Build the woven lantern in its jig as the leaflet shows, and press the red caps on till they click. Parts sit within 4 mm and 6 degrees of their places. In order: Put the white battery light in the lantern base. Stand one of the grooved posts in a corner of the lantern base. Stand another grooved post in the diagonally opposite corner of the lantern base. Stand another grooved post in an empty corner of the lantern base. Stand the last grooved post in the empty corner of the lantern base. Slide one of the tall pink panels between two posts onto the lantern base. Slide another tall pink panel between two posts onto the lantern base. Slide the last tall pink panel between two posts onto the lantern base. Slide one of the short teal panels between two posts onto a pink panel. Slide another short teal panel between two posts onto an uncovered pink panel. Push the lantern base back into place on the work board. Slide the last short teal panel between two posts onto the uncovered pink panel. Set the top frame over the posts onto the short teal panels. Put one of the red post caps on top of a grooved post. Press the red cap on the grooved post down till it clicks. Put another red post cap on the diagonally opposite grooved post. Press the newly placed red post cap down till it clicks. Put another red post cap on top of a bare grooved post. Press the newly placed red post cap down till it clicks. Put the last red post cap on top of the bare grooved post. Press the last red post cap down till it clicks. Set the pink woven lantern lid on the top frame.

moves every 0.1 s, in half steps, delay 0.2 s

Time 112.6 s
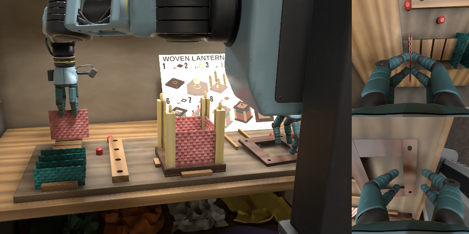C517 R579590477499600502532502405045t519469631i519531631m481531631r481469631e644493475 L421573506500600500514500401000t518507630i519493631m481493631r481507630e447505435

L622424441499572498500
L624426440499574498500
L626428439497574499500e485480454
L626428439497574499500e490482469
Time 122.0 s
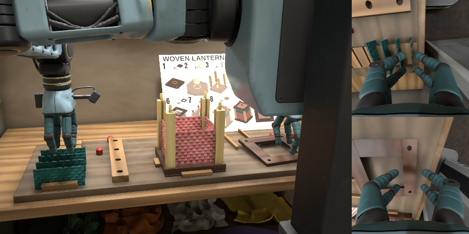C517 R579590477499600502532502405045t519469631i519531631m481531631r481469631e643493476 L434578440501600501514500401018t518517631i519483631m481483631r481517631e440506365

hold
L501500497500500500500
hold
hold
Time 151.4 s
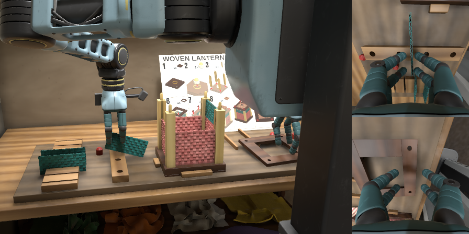C517 R579590477499600502532502405045t519469631i519531631m481531631r481469631e644494475 L458586480500600500521500402015t518516631i519484631m481485631r481515631e435506410

Lt500495500i500505500m500505500
Lt500495500i500505500m500506500r500495500
Lt500495500i500505500m500505500r500495500
Lt500495500i500505500m500505500
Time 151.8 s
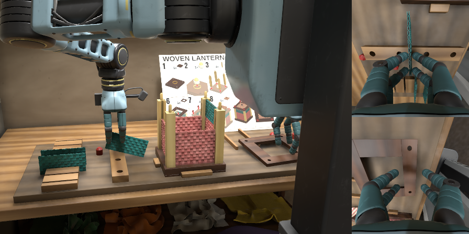C517 R579590477499600502532502405045t519469631i519531631m481531631r481469631e644494475 L458586480500600500521500402005t518511631i519489631m481489631r481511631e435506410

Lt500499499i500502499m500502499r500499499
Lt500494497i500510495m500510495r500491495
Lt500489494i500518490m500518490r500482491
Lt500486492i500522487m500522487r500478488
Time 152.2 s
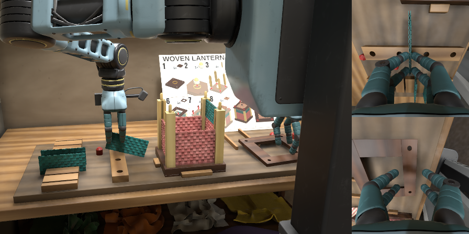C517 R579590477499600502532502405045t519469631i519531631m481531631r481469631e644494475 L458586480500600500521500402001t518508631i519491632m481492632r481509631e435506410

Lt500486493i500521488m500521488
hold
Lt500487494
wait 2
L502500499
L502504499
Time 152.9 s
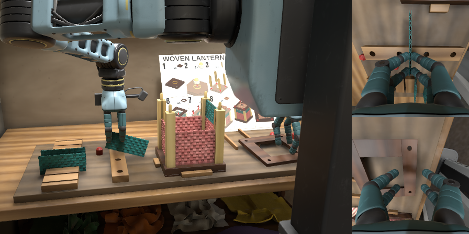C517 R579590477499600502532502405045t519469631i519531631m481531631r481469631e644494475 L458586480500600500521500402000t518507630i519493630m481493631r481508630e435506410

L504506498
L504506498
L502498499
hold
hold
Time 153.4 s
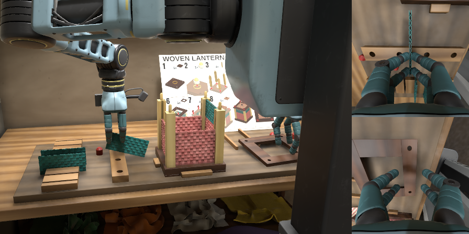C517 R579590477499600502532502405045t519469631i519531631m481531631r481469631e644494475 L459586480500600500521500402000t518507630i519493630m481493631r481508630e435507411

L501498497
hold
hold
L503478496
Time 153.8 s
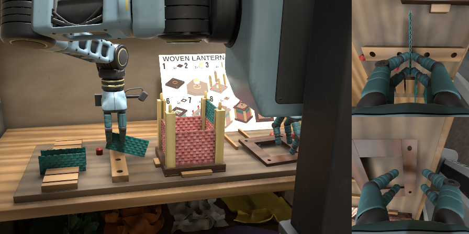C517 R579590477499600502532502405045t519469631i519531631m481531631r481469631e644494475 L458586480500600500521500402000t518507630i519493630m481493631r481508630e435507411

L505454497
L514420502
L526392503
L536374507
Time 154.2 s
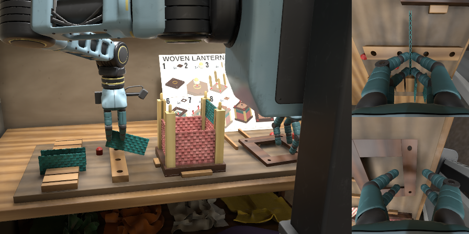C517 R579590477499600502532502405045t519469631i519531631m481531631r481469631e644494475 L459583480500600500521500402000t518507630i519493630m481493631r481508630e435506410

L545366508
L548366508
L548368508
L545386508e512466534
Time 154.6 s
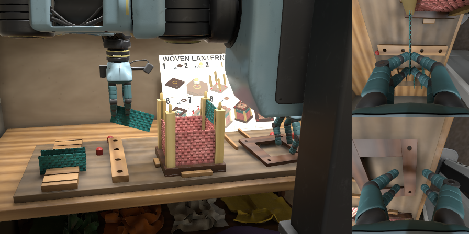C517 R579590477499600502532502405045t519469631i519531631m481531631r481469631e644494475 L463564481500600501521501402000t518507630i519493630m481493631r481508630e435503410

L548408508
L568436514
L595460520
L622478525
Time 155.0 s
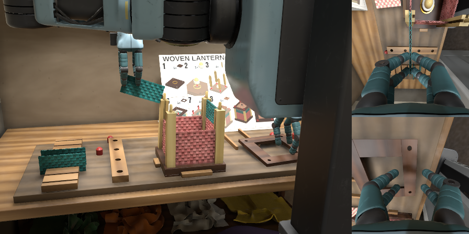C517 R579590477499600502532502405045t519469631i519531631m481531631r481469631e644494475 L471545483500600501521501402000t518507630i519493630m481493631r481508630e436498414

L640492530
L638498531
L622502525
L586516515
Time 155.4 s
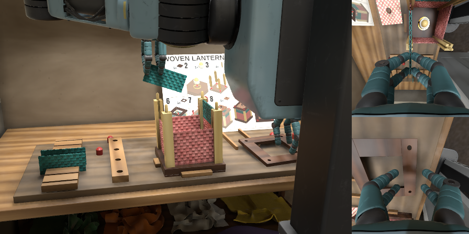C517 R579590477499600502532502405045t519469631i519531631m481531631r481469631e644494475 L488540487499600500521500402000t518507630i519493630m481493631r481508630e442494427

L552530507
L525528502
hold
hold
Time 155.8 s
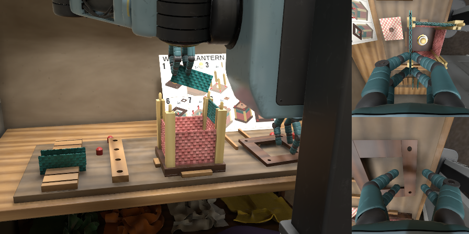C517 R579590477499600502532502405045t519469631i519531631m481531631r481469631e644494475 L504542490499600500521500402000t518507630i519493630m481493631r481508630e449494438

hold
hold
hold
hold
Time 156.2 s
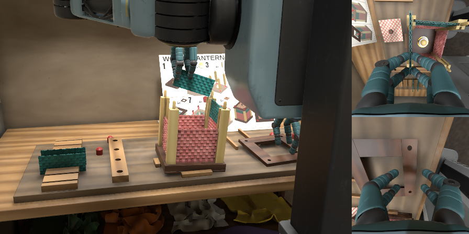C517 R579590477499600502533502405045t519469631i519531631m481531631r481469631e644494475 L505544490500600500521500402000t518507630i519493630m481493631r481508630e449495438

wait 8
L506504499
L509506500
L512510501
L512510503499502498500
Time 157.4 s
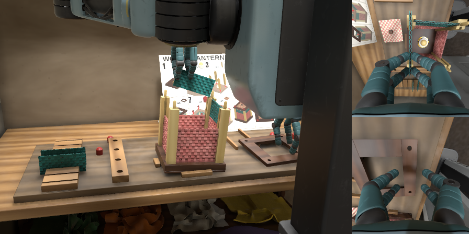C517 R579590477499600502532502405045t519469631i519531631m481531631r481469631e644494475 L505544490500600500521500402000t518507630i519493630m481493631r481508630e450495438

L512510503
L512510503
L512510501
L512512501e505496506
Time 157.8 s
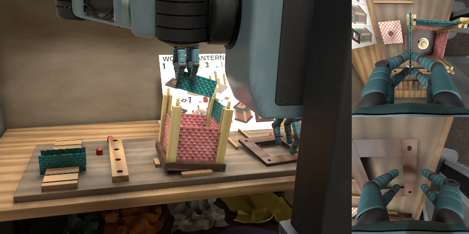C517 R579590477499600502532502405045t519469631i519531631m481531631r481469631e644494475 L507546491500600500520500402000t518507630i519493630m481493631r481508630e450495440

L509512500
L506514499
L504514498
L502516499
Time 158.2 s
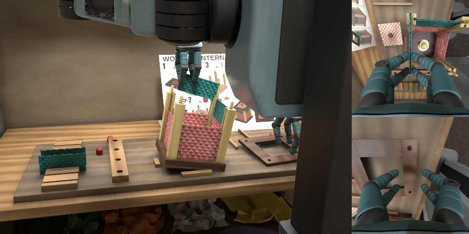C517 R579590477499600502533502405045t519469631i519531631m481531631r481469631e644494475 L508547491501600500520499402000t518507630i519493630m481493631r481508630e451495440

L502514499
L502514499
L504510498
hold
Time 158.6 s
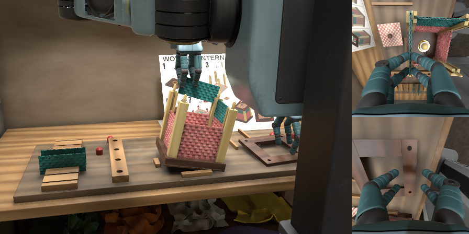C517 R579590477499600502532502405045t519469631i519531631m481531631r481469631e643494475 L508550491501600500520499402000t518507630i519493630m481493631r481508630e451496441

L504502498501500502500
hold
hold
L502518499503500501500
